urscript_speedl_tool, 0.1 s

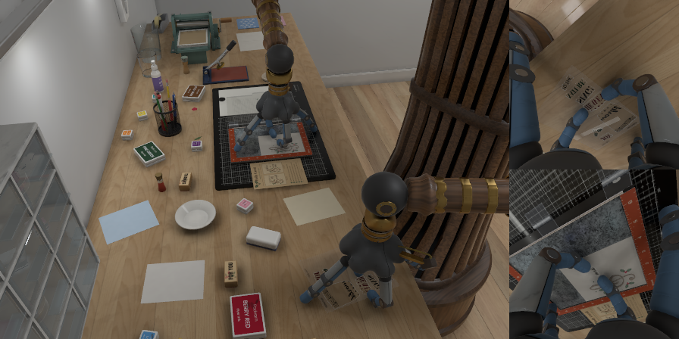R 36 795 1095, -4 100 -2, 40 0 -92, 25, tips 0 -22 163, 137 0 164, 0 22 163, -136 0 165. L 211 808 548, 0 100 0, 27 0 -96, 41, tips 0 31 163, 143 0 160, 0 -29 163, -143 0 160. Base. Camera 809, -3 64 77, 100 5 0

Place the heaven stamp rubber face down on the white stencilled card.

speedl(in_tool([-0.006, 0.004, -0.041, 0.00, 0.00, 0.00]), a=5) # right
rq_move(218) # right
set_thumb([0.000, 0.000, 0.000]) # right
set_index([0.013, 0.000, -0.009]) # right
set_middle([0.000, 0.000, 0.000]) # right
set_ring([0.000, 0.000, 0.000]) # right
speedl(in_tool([0.004, 0.001, -0.004, -0.03, 0.02, 0.00]), a=5) # left
rq_move(221) # left
set_thumb([0.000, 0.000, 0.000]) # left
set_index([0.000, 0.000, 0.000]) # left
set_middle([0.000, 0.000, 0.000]) # left
set_ring([0.000, 0.000, 0.000]) # left
set_base([0.000, 0.000, 0.00])
